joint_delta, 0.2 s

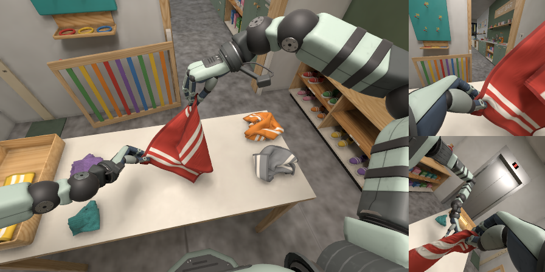R joints 118 42 80 93 32 -52 -96, 471 -44 392, -3 37 -93, -10 92 37, 0, tips 15 31 106, 18 44 106, 3 40 106, -11 39 102. L joints 108 62 39 128 -7 27 -28, 474 123 168, 15 -76 -64, -98 -18 -2, 0, tips 12 -33 106, 17 -44 106, 2 -40 106, -11 -38 102. Torso joints 747. Base. Head -10 52. Camera 128 -13 693, 60 -11 -79, -17 -99 0

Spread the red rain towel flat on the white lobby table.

R486538500530489528506500t501534482i497480490m502489493r500500500 L580511495521584492479500t504465482i499519491m503511493r500499500 E501500
